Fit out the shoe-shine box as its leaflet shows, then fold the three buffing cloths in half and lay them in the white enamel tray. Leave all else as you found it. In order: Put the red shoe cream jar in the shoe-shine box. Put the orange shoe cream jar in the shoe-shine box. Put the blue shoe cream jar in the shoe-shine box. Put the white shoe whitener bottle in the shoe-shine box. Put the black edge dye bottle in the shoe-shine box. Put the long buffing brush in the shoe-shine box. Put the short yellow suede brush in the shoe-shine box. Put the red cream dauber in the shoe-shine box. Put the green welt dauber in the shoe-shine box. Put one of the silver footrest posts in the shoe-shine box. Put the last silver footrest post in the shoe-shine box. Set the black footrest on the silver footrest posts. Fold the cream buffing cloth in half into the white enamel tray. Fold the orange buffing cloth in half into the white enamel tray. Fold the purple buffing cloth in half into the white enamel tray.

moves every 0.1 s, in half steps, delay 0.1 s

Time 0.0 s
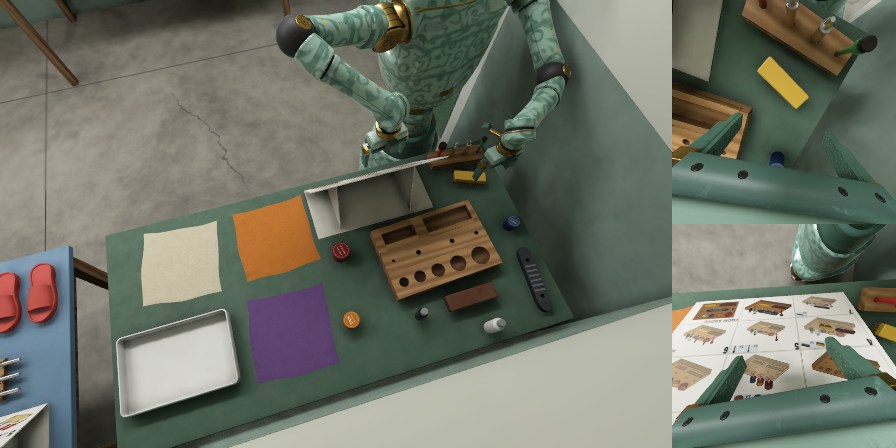C567 R532747408499600499590501544110e474659434 L623769409500600500590500544110e665725467

hold
R498486503
R492466507498502499500
R485440509497506498500
R480420513495508496500 L500498503
R478408516494508498500
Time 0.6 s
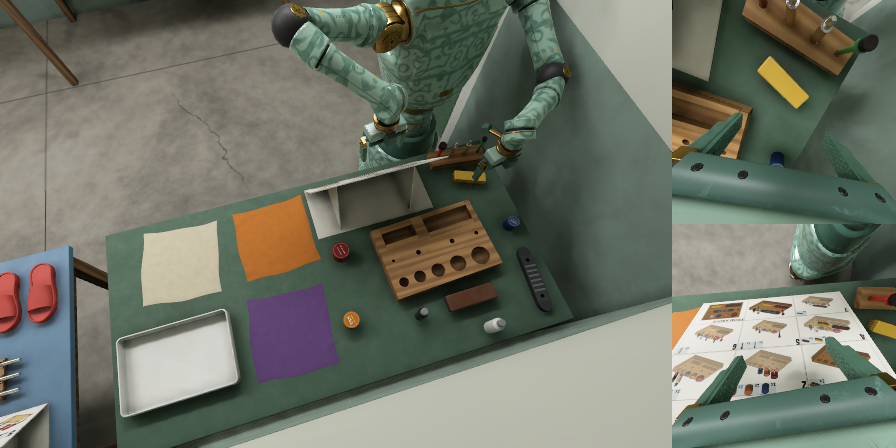C567 R530739409501600498591500542110e471657439 L623769409500600500590500544110e664725467

R478406516496508499500
R482420514497506498500
R485440509498506499500
R490464507
hold
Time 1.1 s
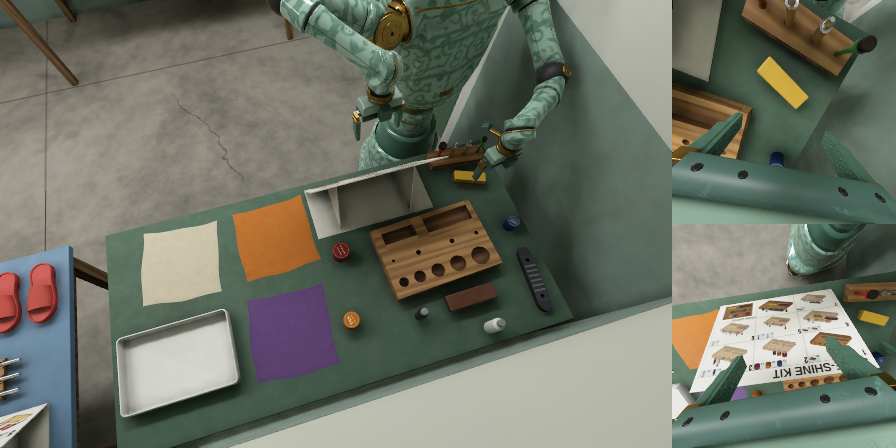C567 R525719412503600494593500536110e467649457 L623769409500600500590500544110e665725467

R499496502500500500500
R500498500
hold
L499486502
L499470504
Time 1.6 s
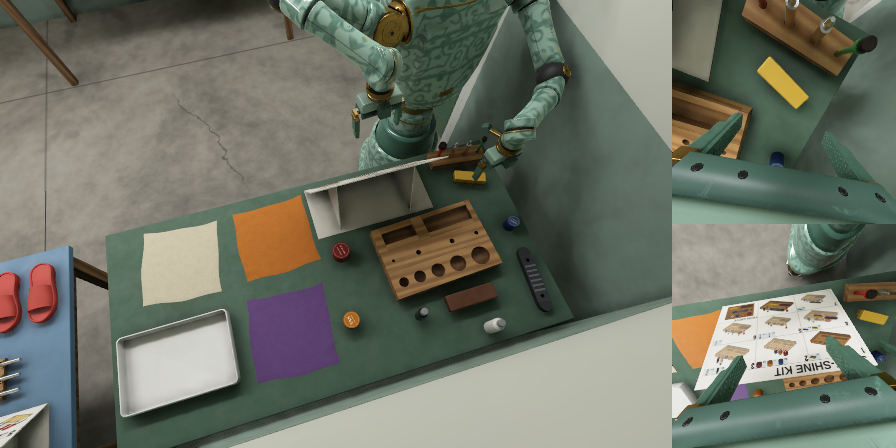C567 R525718412503600494593500536110e467648458 L623768409500600500590500544110e665725467

L498448506
L497432508
L498432506
L498446506
L499468504
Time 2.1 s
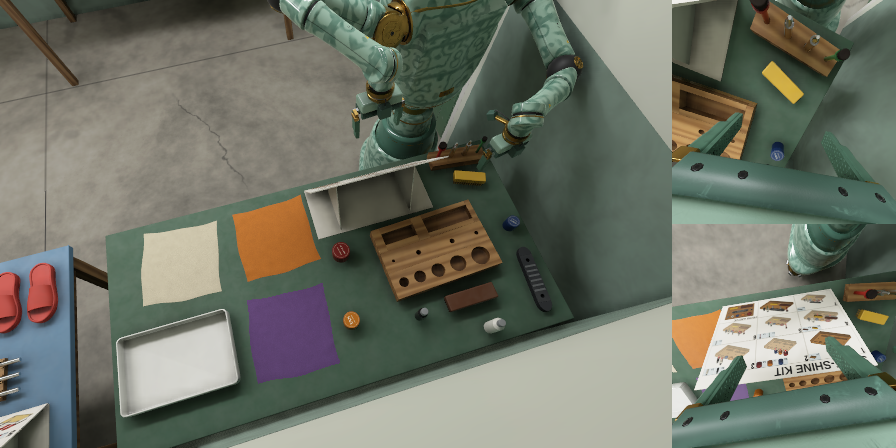C567 R525718412503600494593500536110e467648458 L622754410501600500590500544110e668716464

L502486501
hold
hold
hold
B500500502
B499498505
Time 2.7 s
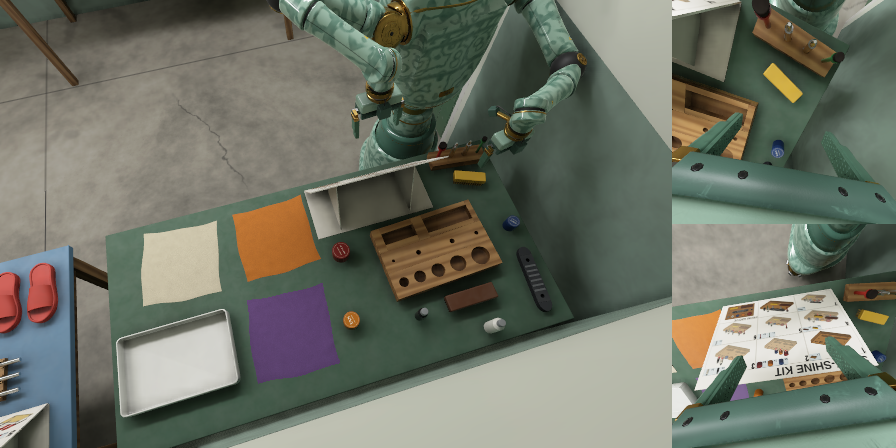C567 R525718412503600494593500536110e467648458 L622752411501600500590499544110e669712463

L503500502 B499498506
hold
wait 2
L503498502
hold
hold
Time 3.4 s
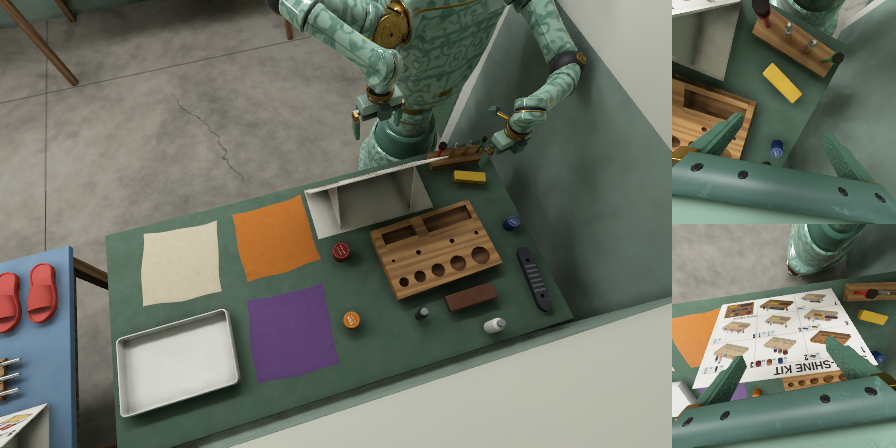C567 R525718411503600494593500537110e467648457 L622752411501600500589499545110e669712464

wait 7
L503498502
hold
hold
L503500502
hold
L503498502
hold
hold
L504500501
B500500499
B500500498
B501501496
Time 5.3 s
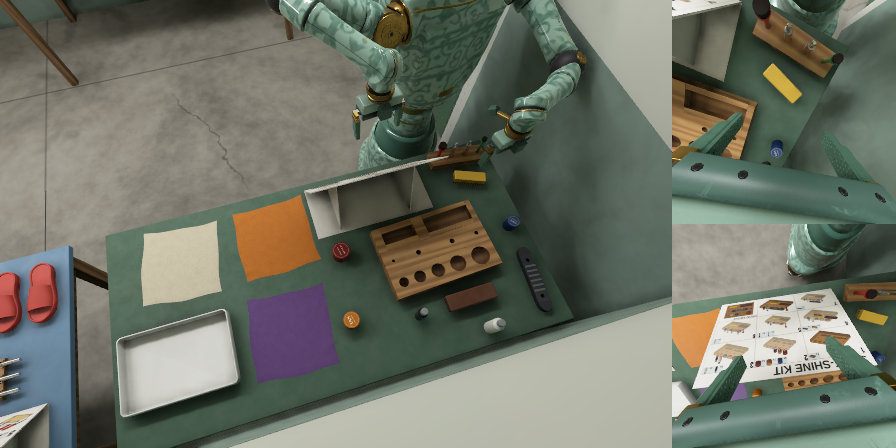C567 R525718412503600494593500537110e467648457 L622751411501600500589499545110e669712464

L502500501 B500500500
hold
hold
B500499500
B499494504
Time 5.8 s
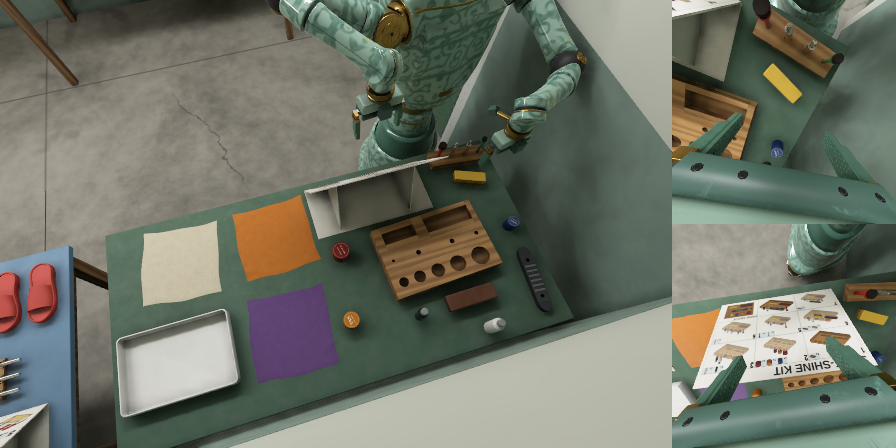C567 R525718412503600494593500537110e467648457 L622751411501600500589499545110e668712464

B497484510
B495474516
B494467520
B494463522
B494463522
